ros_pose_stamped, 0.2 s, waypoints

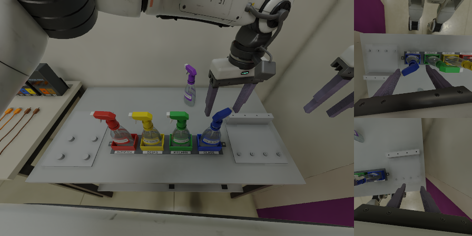R 423 -403 1038, 0 0 -100, -20 -98 0, 50. L 435 -127 1005, 0 0 -100, -22 98 0, 88. Base. Head 3 52. Camera 145 4 1323, 61 4 -79, 6 -100 0
right_pose: {position: {x: 0.4225, y: -0.4032, z: 1.0377}, orientation: {x: -0.995, y: 0.102, z: 0.001, w: 0.001}}
right_gripper: {position: 0.0503}
left_pose: {position: {x: 0.4354, y: -0.1266, z: 1.0047}, orientation: {x: 0.109, y: -0.994, z: -0.001, w: 0.001}}
left_gripper: {position: 0.0877}
base: {forward: 0.0000, left: 0.0000, turn_left: 0.000}
head: {pan: 0.059, tilt: 0.907}

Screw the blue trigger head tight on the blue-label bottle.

right_pose: {position: {x: 0.4225, y: -0.4030, z: 1.0379}, orientation: {x: -0.995, y: 0.102, z: 0.001, w: 0.001}}
left_pose: {position: {x: 0.4355, y: -0.1266, z: 1.0047}, orientation: {x: 0.330, y: -0.944, z: -0.001, w: 0.001}}
base: {forward: -0.0002, left: 0.0000, turn_left: 0.000}
head: {pan: 0.057, tilt: 0.907}
